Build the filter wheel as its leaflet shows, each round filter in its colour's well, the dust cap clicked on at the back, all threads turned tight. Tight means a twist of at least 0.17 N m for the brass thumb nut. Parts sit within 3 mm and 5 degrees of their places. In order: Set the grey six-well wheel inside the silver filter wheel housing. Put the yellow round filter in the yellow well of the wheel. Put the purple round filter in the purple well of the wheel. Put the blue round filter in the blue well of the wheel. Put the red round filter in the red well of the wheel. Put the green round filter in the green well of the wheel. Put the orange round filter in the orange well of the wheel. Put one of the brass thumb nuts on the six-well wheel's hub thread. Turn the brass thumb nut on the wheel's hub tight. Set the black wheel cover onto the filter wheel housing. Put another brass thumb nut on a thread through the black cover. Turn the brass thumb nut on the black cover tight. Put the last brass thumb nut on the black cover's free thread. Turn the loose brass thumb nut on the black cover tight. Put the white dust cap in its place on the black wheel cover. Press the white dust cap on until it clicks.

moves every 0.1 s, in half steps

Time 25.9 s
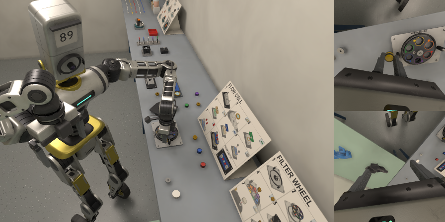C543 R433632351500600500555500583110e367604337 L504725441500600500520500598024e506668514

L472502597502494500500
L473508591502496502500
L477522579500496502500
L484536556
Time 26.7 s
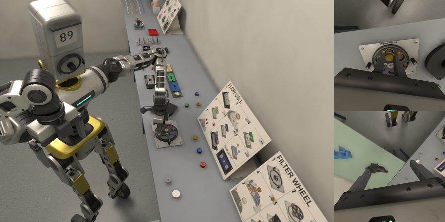C543 R433632350500600500555500583110e367604337 L497734465500600500516500599024e493663535

hold
hold
hold
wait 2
L500504500
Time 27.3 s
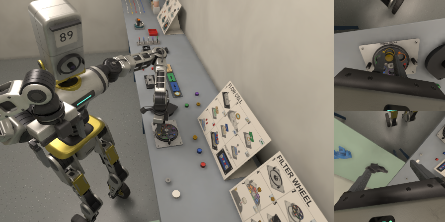C543 R433632351500600500555500583110e367604337 L497734464500600500516500599024e493663535

L502510502
L502516502
L500518500
L500520498
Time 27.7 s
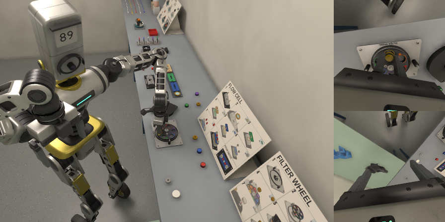C543 R433632351500600500555500583110e367604337 L497738464500600500516500599024e493664534

L500518500
L500510500
L500504500
hold
hold
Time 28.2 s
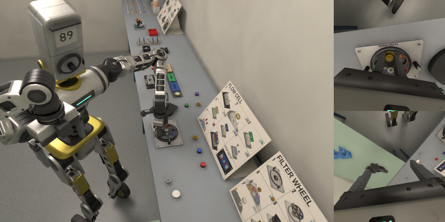C543 R433632351500600500555500583110e367604337 L497739465500600500516500599024e493665534

L500502500500500500510
L500502500500500500506
hold
hold
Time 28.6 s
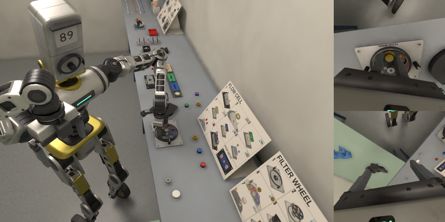C543 R433632351500600500555500583110e367604337 L497740465500600500516500599030e493665534

L500486500500500500508
L500464500
L508448511500498498506
L523442534500496498500
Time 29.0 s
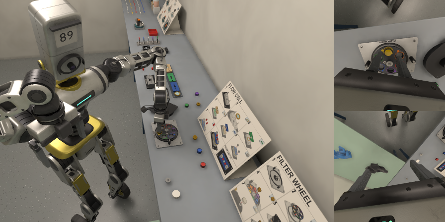C543 R433632350500600500555500583110e367604337 L499731466501600500515500599040e492662536

L538454556501494496500
L550480572499492496500
L557496581499492496500
L559500583499490494500
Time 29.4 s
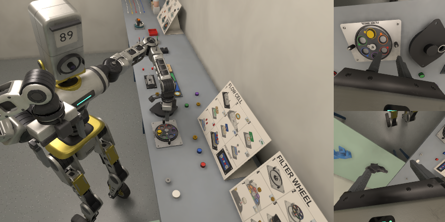C543 R433632351500600500555500583110e367604337 L510727483504600499509500600040e481653546

L559500583501490494500
L559500585501490494500
L559500583501490494500e467484518
L559500583501490494500e471496516
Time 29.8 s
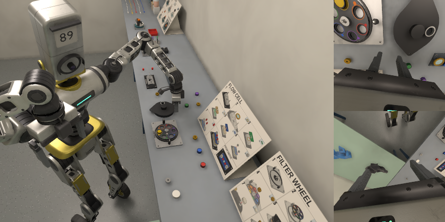C543 R433632351500600500555500583110e367604337 L523727501508600500501500600040e472648551

L557500583499490494500e479492509
L559500585501492494500e487494506
L559500585501492494500
L559500581501490494500
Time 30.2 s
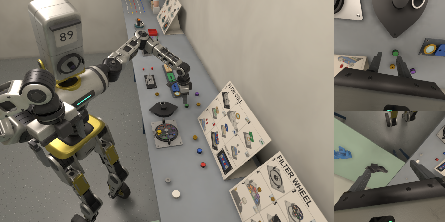C543 R433632351500600500555500583110e367604337 L536727520513599500494501600040e469647552

L557502583501490494500
L559500583501490494500
L557500585501490494500
L557500583501490492500
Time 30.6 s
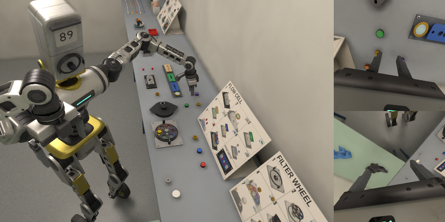C543 R433632351500600500555500583110e367604337 L548727539517599502487501599040e472649551

L557500581503490492500
L555502579503492494500
L542510562501494496500
L523526536
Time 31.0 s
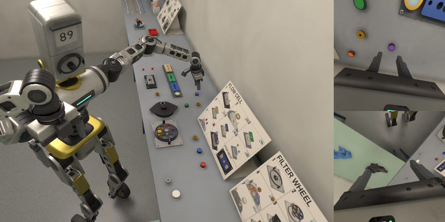C543 R433632351500600500555500583110e367604337 L558729554520598503481501598040e478652547

L510528514502498498500
hold
L500502500
hold
hold
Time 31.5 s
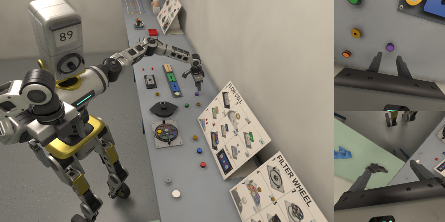C543 R433632351500600500555500583110e367604337 L559731555520598504481500598040e480654546

hold
L500518500
L500534500
L500540500
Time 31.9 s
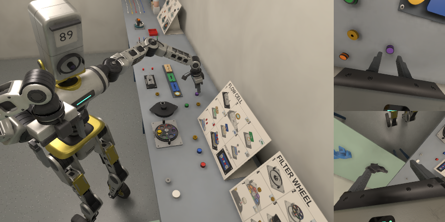C543 R433632351500600500555500583110e367604337 L559736555520598504481500598040e481655545

L498538500
L498532500
L500524500
L500514500
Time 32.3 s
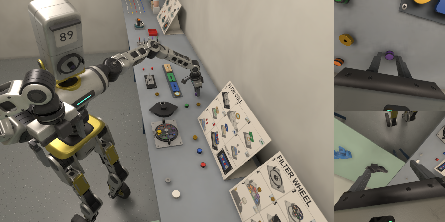C543 R433632351500600500555500583110e367604337 L559743555520598504481500598040e484657544

hold
hold
hold
L500498500500500500460
hold
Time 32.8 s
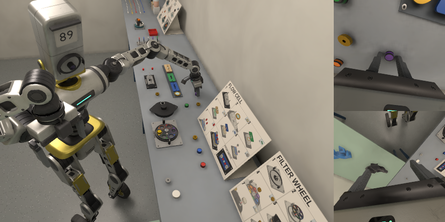C543 R433632351500600500555500583110e367604337 L559743555520598504481500598040e484657543

hold
hold
L500488500
L500464498
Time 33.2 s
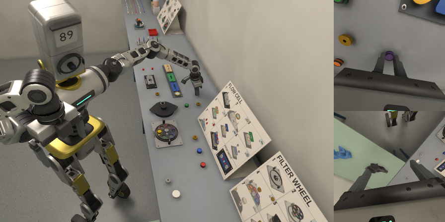C543 R433632351500600500555500583110e367604337 L559742555520598504481500598024e483656544

L495440489
L488424474
L477432450
L464458426
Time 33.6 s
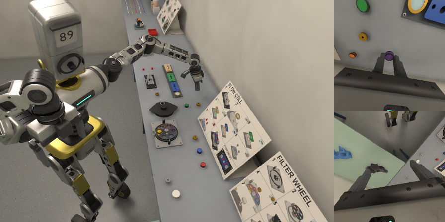C543 R433632351500600500555500583110e367604337 L556727549521598504481500598024e476651548

L456482411e469490518
L453496406
L453500404
L453502404
